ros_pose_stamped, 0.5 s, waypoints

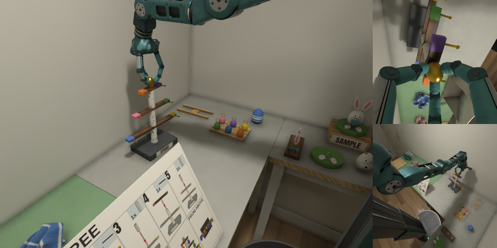R 670 74 307, -23 7 -97, -95 20 24, 23, tips 0 -20 151, 17 10 152, -17 10 152. Base. Camera 52 612 617, 54 -66 -53, -77 -64 1
pose: {position: {x: 0.6698, y: 0.0738, z: 0.3071}, orientation: {x: 0.624, y: -0.773, z: -0.098, w: 0.067}}
gripper: {position: 0.0228}
thumb: {thumb_x: 0.0000, thumb_y: -0.0199, thumb_z: 0.1512}
index: {index_x: 0.0165, index_y: 0.0095, index_z: 0.1516}
middle: {middle_x: -0.0174, middle_y: 0.0100, middle_z: 0.1516}
base: {forward: 0.0000, left: 0.0000, turn_left: 0.000}

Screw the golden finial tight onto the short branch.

pose: {position: {x: 0.6684, y: 0.0729, z: 0.3069}, orientation: {x: 0.166, y: -0.976, z: -0.145, w: -0.004}}
gripper: {position: 0.0081}
thumb: {thumb_x: 0.0000, thumb_y: -0.0065, thumb_z: 0.1444}
index: {index_x: -0.0020, index_y: -0.0016, index_z: 0.1406}
middle: {middle_x: 0.0015, middle_y: -0.0003, middle_z: 0.1406}
base: {forward: -0.0006, left: 0.0000, turn_left: 0.000}
